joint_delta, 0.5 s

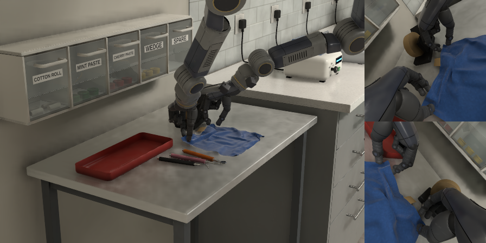R joints 34 27 -80 66 6 -30 28, 543 -58 886, 15 3 -99, 91 38 15, 16, tips 15 32 124, 24 63 125, 6 62 125, -10 40 64, -21 39 58. L joints 19 72 -144 52 29 14 66, 556 101 888, 4 -5 -100, -59 80 -6, 24, tips 15 -28 124, 24 -67 126, 6 -66 125, -10 -41 62, -22 -40 57. Torso joints 792. Base. Camera -152 1496 1443, 44 -84 -31, -89 -46 -1

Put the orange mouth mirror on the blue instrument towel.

R664620306631771495280501t500499500i500499500m500501500r500500502l500500502 L570557500549310617551501t500501500i500501499m500500500r500500504l500500502 B500500500
